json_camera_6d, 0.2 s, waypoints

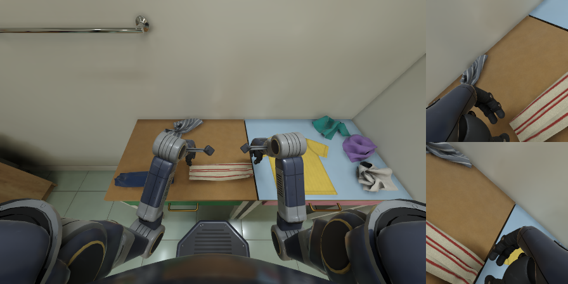R 179 69 607, 0 69 73, -5 -73 69, 22, tips 15 29 124, 24 65 125, 7 65 126, -10 40 66, -22 39 60. L -94 75 602, -1 69 73, -5 72 -69, 22, tips 15 -28 124, 24 -66 125, 6 -65 125, -10 -40 66, -22 -39 60. Base. Head 0 54. Camera 1447, 0 -58 -81
{"right": {"position": [0.179, 0.069, 0.607], "rotation": [-0.999, 0.040, -0.031, -0.050, -0.726, 0.686], "gripper": 0.022, "thumb": [0.015, 0.029, 0.124], "index": [0.024, 0.065, 0.125], "middle": [0.007, 0.065, 0.126], "ring": [-0.010, 0.040, 0.066], "little": [-0.022, 0.039, 0.060]}, "left": {"position": [-0.094, 0.075, 0.602], "rotation": [0.999, 0.043, -0.027, -0.050, 0.725, -0.687], "gripper": 0.022, "thumb": [0.015, -0.028, 0.124], "index": [0.024, -0.066, 0.125], "middle": [0.006, -0.065, 0.125], "ring": [-0.010, -0.040, 0.066], "little": [-0.022, -0.039, 0.060]}, "base": [0.000, 0.000, 0.000], "head": [0.002, 0.951]}

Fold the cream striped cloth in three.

{"right": {"position": [0.177, 0.070, 0.612], "rotation": [-0.999, 0.035, -0.038, -0.052, -0.731, 0.680], "gripper": 0.014, "thumb": [0.015, 0.033, 0.124], "index": [0.024, 0.060, 0.125], "middle": [0.007, 0.061, 0.126], "ring": [-0.010, 0.040, 0.066], "little": [-0.021, 0.039, 0.060]}, "left": {"position": [-0.092, 0.078, 0.607], "rotation": [0.999, 0.031, -0.029, -0.042, 0.731, -0.682], "gripper": 0.013, "thumb": [0.015, -0.033, 0.124], "index": [0.024, -0.062, 0.125], "middle": [0.006, -0.060, 0.125], "ring": [-0.010, -0.040, 0.066], "little": [-0.021, -0.040, 0.060]}, "base": [0.000, 0.000, 0.000], "head": [-0.001, 0.951]}
